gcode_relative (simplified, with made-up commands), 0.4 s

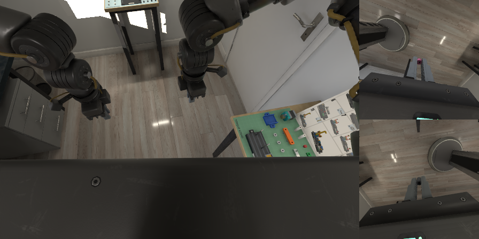R 434 -45 297, 0 0 -100, -96 -27 0, 12. L 370 255 293, 0 0 -100, 96 27 0, 12. Base. Camera 112 0 800, 42 0 -91, -1 -100 0

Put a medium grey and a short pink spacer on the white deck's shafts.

T1 G91 G1 X0.0 Y0.0 Z0.0 A0.0 B0.0 C0.0 S0.0
T2 G91 G1 X-0.1 Y0.4 Z0.0 A0.0 B0.0 C0.0 S0.0
M100 (base) 0.0 0.0 11.4
